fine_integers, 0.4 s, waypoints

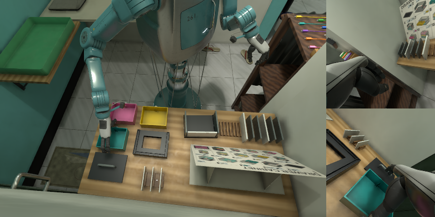R 183 -609 68, 0 0 -100, 71 -70 0, 96, tips 13 -36 107, 21 130 107, 4 129 109. L 391 152 227, 8 7 -99, -96 -25 -9, 16, tips 15 -31 124, 21 -62 125, 4 -62 125. Base. Camera 601 -555 878, -40 26 -88, 63 77 -6
18317,-60920,6832,-28953,-12089,41,9600,1320,-3585,10704,2129,12950,10720,397,12943,10854,39053,15186,22709,-24082,18557,-350,1629,1529,-3102,12440,2107,-6222,12540,424,-6240,12539,0,0,0

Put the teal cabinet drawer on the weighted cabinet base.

18317,-60920,5032,-28866,-12296,64,9600,1552,-3150,11171,2126,12379,11181,396,12429,11315,39019,15144,22615,-24002,18585,-542,1636,1537,-3078,12440,2104,-6252,12560,425,-6257,12547,9,-9,1
